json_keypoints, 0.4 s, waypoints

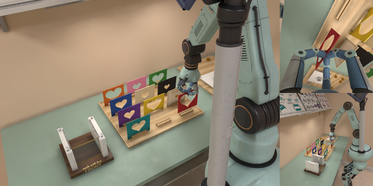R 346 -40 143, 1 0 -100, 100 0 1, 0, tips 0 -10 132, 5 4 132, -6 4 132. Base. Camera -340 584 876, 69 -37 -62, -49 -87 -4
{"arm": {"points": [345.2, -40.3, 263.1, 335.8, -40.4, 143.0, 355.8, -40.3, 143.1], "thumb": [0.0, -9.8, 132.0], "index": [5.3, 4.1, 132.1], "middle": [-6.1, 4.2, 131.7]}, "base": [0.0, 0.0, 0.000]}

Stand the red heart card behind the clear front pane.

{"arm": {"points": [343.1, 23.4, 325.7, 334.6, 23.9, 205.6, 354.6, 23.9, 205.9], "thumb": [0.0, -2.1, 126.8], "index": [-4.1, -2.9, 123.9], "middle": [2.9, -1.9, 123.9]}, "base": [0.0, -0.1, 0.000]}
